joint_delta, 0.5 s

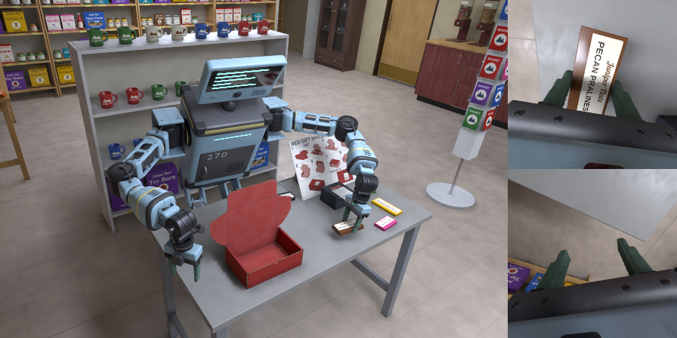R joints 112 46 -88 75 86 -86 -106, 602 -347 123, 0 0 -100, 71 71 0, 74. L joints 119 58 -113 82 106 -64 -72, 543 387 58, 0 -21 -98, -100 1 0, 59. Torso joints 390. Base. Camera 1466 -546 1014, -78 39 -49, 43 90 4

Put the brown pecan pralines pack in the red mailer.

R497499499498500502499500 L563401495588489497709496 T501 B500500500
